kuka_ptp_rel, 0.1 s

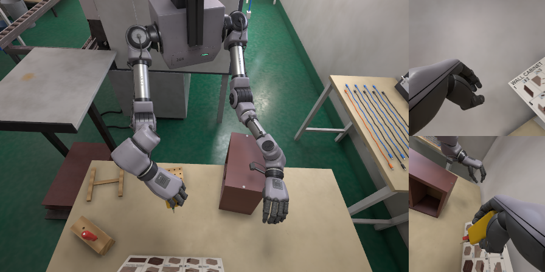R joints 45 13 90 41 -105 -31, 620 -268 1176, 0 3 -100, 70 72 2, 29, tips -11 23 118, 22 61 123, 5 73 125, -14 82 122, -32 66 109. L joints 48 -12 51 52 -30 -59, 801 4 1126, 62 -41 -67, -56 37 -74, 16, tips 15 -31 124, 22 -62 125, 5 -62 125, -12 -63 122, -32 -64 110. Torso joints 587. Base. Camera 909 -294 1855, -56 25 -79, 37 93 3

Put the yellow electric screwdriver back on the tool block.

R: PTP_REL {A1 -2.04, A2 3.07, A3 1.24, A4 1.53, A5 1.87, A6 2.01}
R: GRIP(14.0)
L: GRIP(16.9)
